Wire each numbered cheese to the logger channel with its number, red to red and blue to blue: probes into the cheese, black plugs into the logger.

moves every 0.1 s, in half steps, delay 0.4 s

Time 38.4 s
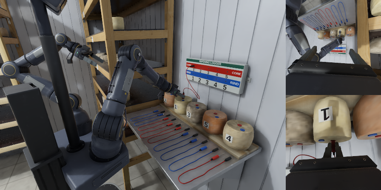C521 R568601488580555522472501596012e484519426 L435533464582558496505500600110e319534448

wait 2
R488486495
R477468491
R459442486
R445426482500500500507
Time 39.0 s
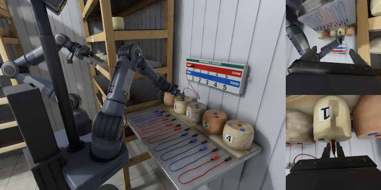C521 R568600488580555522472501596019e484519426 L435533464582558496505500600110e319534448

R425430481499498504500
R410452479498496509500
R402492485494492513500
R403532494493490518500
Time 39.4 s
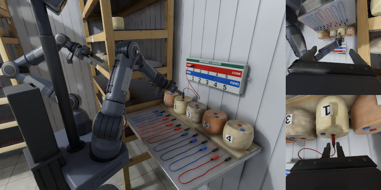C521 R562592487580555523472501596019e481515421 L435533464582558496505500600110e319534448

R427570509493488518500
R449594523494488519500
R472610534493488520500
R482608537494488519500
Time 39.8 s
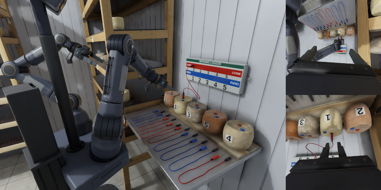C521 R543586483575561524468501595026e476508407 L435533463582557496505500600110e319534449

R487598531496490515500
R490580521497492510500
R495560512499496507500
R498544506
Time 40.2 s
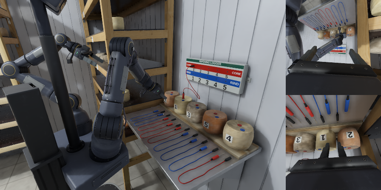C521 R533605489564572527460501592026e477511414 L435533464582557496505500600110e319534448

R499522502
R498506499500498500500
hold
hold
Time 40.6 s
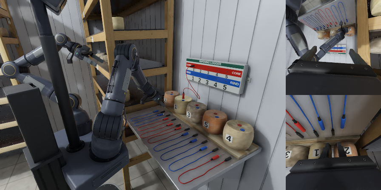C521 R532621493558576528456500590026e479518426 L435533464582558496505500600110e319534448

hold
hold
hold
R503500497
